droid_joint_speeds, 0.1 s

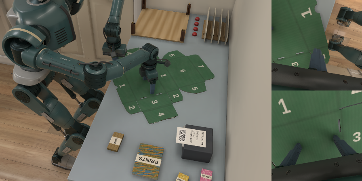R joints 84 12 -96 71 -93 81 29, 524 -31 15, 0 0 -100, 50 -86 0, 90. L joints 118 12 -125 117 -76 54 3, 343 35 57, 3 1 -100, -100 0 -3, 0. Torso joints 328. Base. Camera 660 -999 995, -14 68 -72, 98 20 0

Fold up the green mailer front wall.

[0.00, 0.05, 0.02, 0.02, 0.00, 0.01, 0.57, 0.18, 0.05, -0.06, -0.04, 0.00, 0.05, -0.06, 0.01, 1.00, -0.005, 0.000, 0.000, 0.00]
